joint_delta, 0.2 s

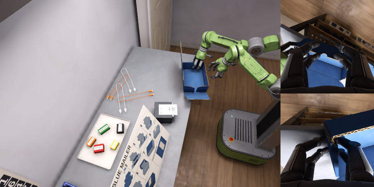R joints -5 -1 54 52 48 -113 -51, 587 -106 24, 21 21 -96, -11 98 19, 5, tips 18 -8 142, 18 13 143, -18 19 144, -18 -1 143. L joints -29 -37 83 67 36 -113 0, 457 -6 85, 32 -15 -93, -36 89 -27, 37, tips 19 26 147, 18 -27 146, -18 -27 146, -18 27 146. Torso joints 689. Base. Camera 579 966 1036, 27 -55 -79, -94 -32 -9

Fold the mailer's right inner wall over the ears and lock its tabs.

R499505489493494508495495t500505498i499488495m500483494r499517491 L541549516474564357511489t500498500i500502500m500502500r500498500 B500500500
